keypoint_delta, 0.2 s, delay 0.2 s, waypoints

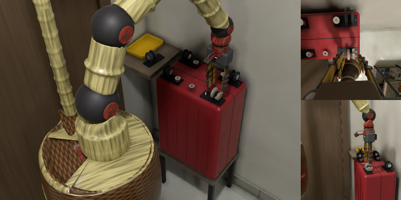R 214 1112 1246, 0 100 0, 77 0 -64, 48. Camera 1206, -4 69 72, 100 5 0

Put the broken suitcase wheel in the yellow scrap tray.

R500524500498499499498500500
